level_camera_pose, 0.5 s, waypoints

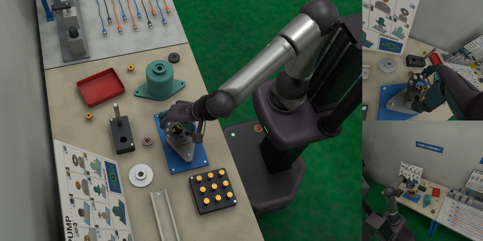R 33 1002 527, 2 100 3, -94 1 35, 82, tips 15 0 124, 24 97 125, 6 97 125, -10 43 56, -22 41 51. Base. Camera 2022, 4 87 49, 100 -4 0
R508751382502600503406501535082t500500500i500500500m500500500r500500500l500500500 B500500500

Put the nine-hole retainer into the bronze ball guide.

R512755393500600500403500523067t501520500i500490501m500491500l501499501
